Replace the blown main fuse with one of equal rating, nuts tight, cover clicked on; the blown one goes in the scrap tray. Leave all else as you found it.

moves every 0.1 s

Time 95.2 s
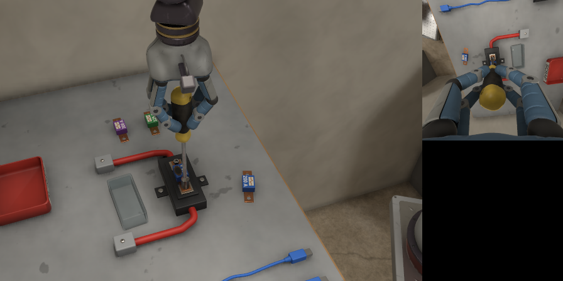C544 R490624394500600500406500466008t518488645i518512645m482510645r482489645e581542379

R500500500500438500500t500503499i500493497m500496498r500507497
R500500500500439500500t500505498i500490496m500492497r500510496
R500500500500439500500i500492496m500493497
R500500500501438500500t500503499m500494498
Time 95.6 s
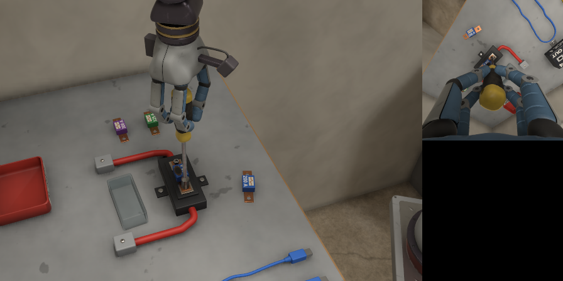C544 R490624394500600500467500406006t519489645i518511645m482509644r482490645e581542379

R500500500501438500500i500494497m500496498r500508497
R500500499500438500500t499502499i500494498r500507497
R500500500500438500500
R500500500500438500500
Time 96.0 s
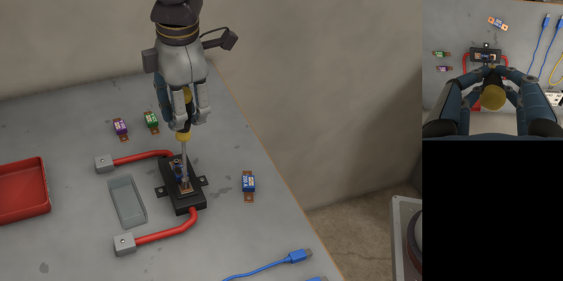C544 R490624394500600500553500415007t518489645i518512645m482509644r482490645e581542379

R500500500500441500500t500503499i500493497m500495498r500508497
R500500500500452500500t500504498i500492496m500493497r500509496
R500500500500465500500i500491496
R500500500500481500500i500492497r500510496
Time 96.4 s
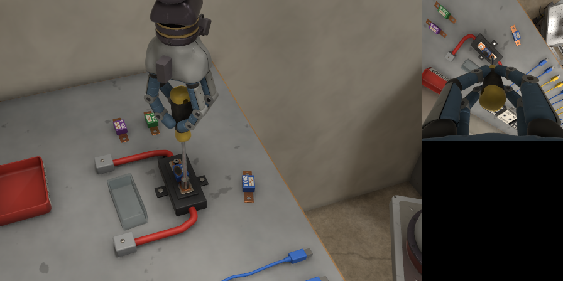C544 R490624394500600500591500459006t519489645i518511645m482509644r482490645e581542379

Rt500505498i500489496m500491496r500512495
Rt500507497i500487494m500489495r500514493
hold
Ri500488495r500513494
Rt499505498m500490496
Rt499504498i500492497m500493497r500509496
Rt500501499i500497499m500498499r500503499
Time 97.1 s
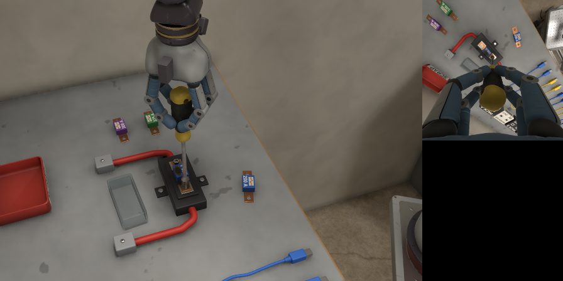C544 R490624394500600500594500465006t519489644i518511645m482509644r482490645e581542379

R500500500500501500500t501500500i500500499m500501500r500499500
R500500500500503500500t500499500i500501500
R500500500500508500500m500501500
R500499500500519500500t500499500i500501500m500501500r500500499
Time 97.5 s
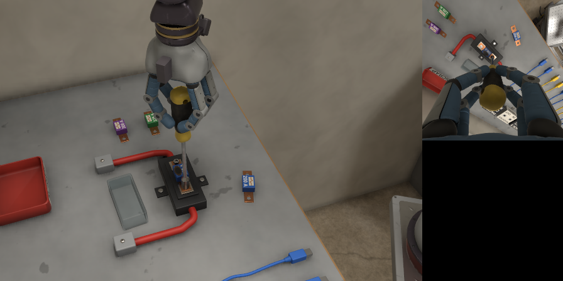C544 R490624394500600500590500457009t519488645i518513645m482510644r482489645e581542379

R500499500500531500500t500497500i500503500m500503500r500497500
R500500500500545500500t500492501i500507501m500509501r500492501
R500500500500555500500i500508501m500511502r500490502
R500500500500560500500t499495501m500508502r500492501
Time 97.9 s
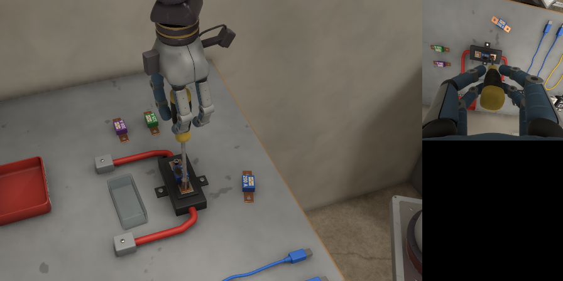C544 R490624394500600500543500410023t519481645i518520646m482519646r482481646e581542379

R500500500500562500500t499497501i500503501r500496501
R500500500500562500500r500499500
R500500500500562500500
R500500500499562500500
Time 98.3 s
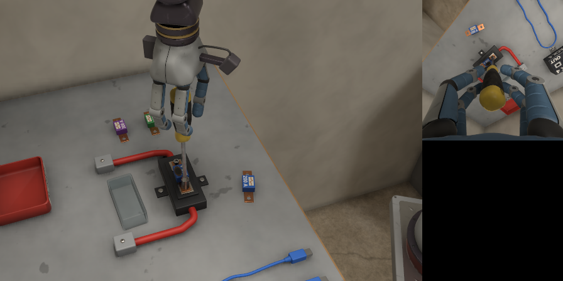C544 R490624394500600501456501410027t518479646i518522647m482521646r482478646e581542379

R500500500499562500500
R500500500500561500500
R500500500500561500500
R500500500500562500500
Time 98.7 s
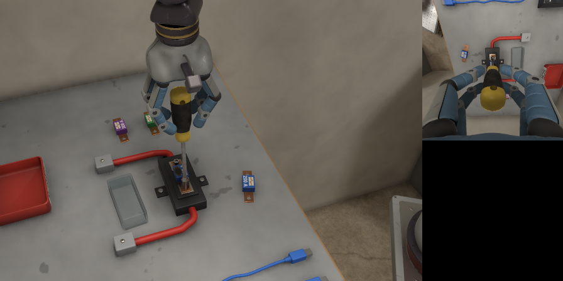C544 R490624394500600500403500477027t518479646i518522647m482521646r482479646e581542379

R500500500499562500500
R500500500500562500500
R500500500500562500500
R500500500500561500500
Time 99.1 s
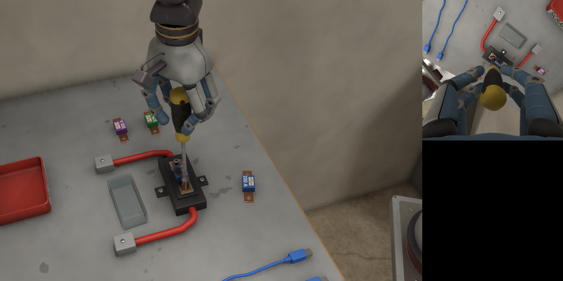C544 R490624394500600500422500562027t518479646i518522647m482521646r482479646e581542379

R500500500500561500500
R500500500500562500500
R500500500500562500500
R500500500500562500500
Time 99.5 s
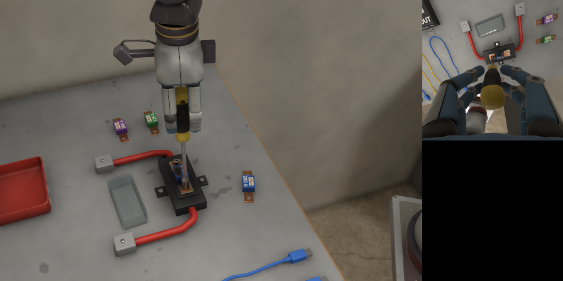C544 R490624394501600500499500600027t518479646i518522647m482521646r482479646e581542379

R500500500500562500500
R500500500500561501500
R500500500500561501500
R500500500500562500500
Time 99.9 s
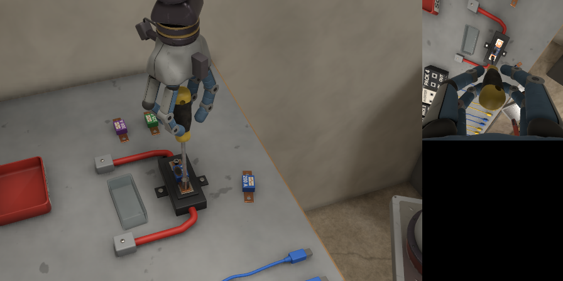C544 R490624394500600500577500564027t518479646i518522647m482521646r482479646e581542379

R500500500500560500500
R500500500500548500500
R500500500500534500500
R500500500499519500500
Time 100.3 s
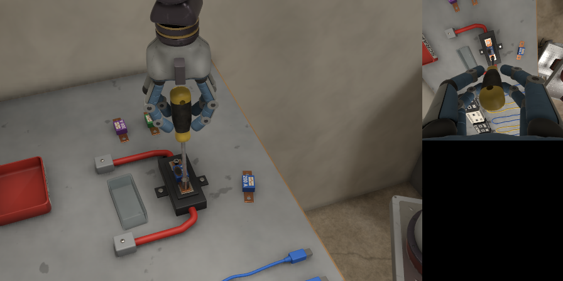C544 R490624394500600500600500506027t518479646i518522647m482521646r482479646e581542379

hold
R500500500500501500500
hold
hold
R500500500500499500500t500503500i500496500m500497500r500503500
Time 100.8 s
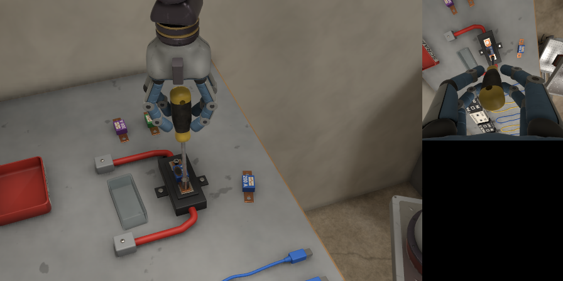C544 R490624394500600500600500504027t518479646i518522647m482521646r482479646e581542379

R500500500500498500500t500504500i500495500m500495500r500504500
R500500500500496500500t500504500i500495500r500504500
R500500500500493500500t500504500i500495500m500495500r500504500
R500500500500482500500t500501500i500499500m500499500r500502500
